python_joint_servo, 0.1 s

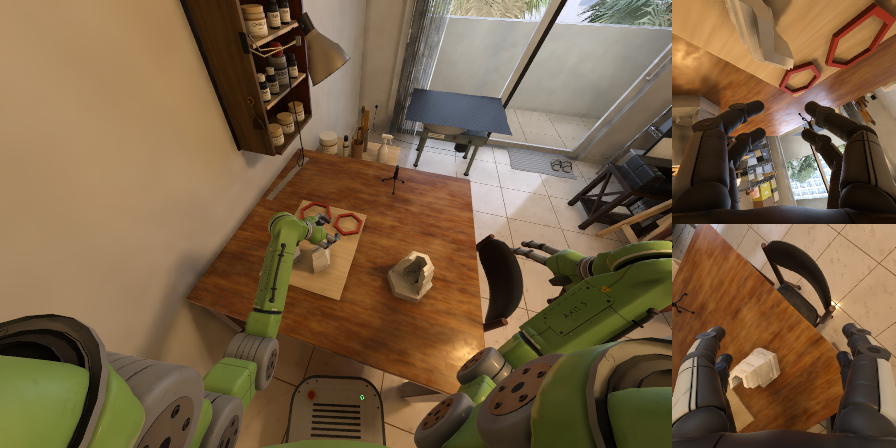R joints 54 -10 56 91 137 148 -131, 399 -520 326, 44 -15 -88, -81 -48 -33, 126, tips 18 -74 147, 18 74 147, -18 74 147, -18 -74 147. L joints -7 -5 32 84 47 -89 -118, 607 49 202, 54 -41 -74, 79 54 29, 44, tips 19 30 146, 18 -30 146, -18 -30 147, -18 30 147. Torso joints 821. Base. Camera 110 1 862, 63 2 -78, 4 -100 0
right.servo_j([0.943, -0.183, 0.984, 1.592, 2.391, 2.580, -2.288])
right.gripper.move(0.126)
right.move_thumb(0.018, -0.074, 0.147)
right.move_index(0.018, 0.074, 0.147)
right.move_middle(-0.018, 0.074, 0.147)
right.move_ring(-0.018, -0.074, 0.147)
left.servo_j([-0.115, -0.083, 0.563, 1.474, 0.819, -1.547, -2.062])
left.gripper.move(0.044)
left.move_thumb(0.019, 0.030, 0.146)
left.move_index(0.018, -0.030, 0.146)
left.move_middle(-0.018, -0.030, 0.147)
left.move_ring(-0.018, 0.030, 0.147)
torso.move(0.821)
base.move(0.000, 0.000, 0.000)

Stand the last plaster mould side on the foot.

right.servo_j([0.943, -0.184, 0.985, 1.593, 2.391, 2.581, -2.288])
left.servo_j([-0.060, -0.170, 0.585, 1.549, 0.874, -1.589, -2.099])
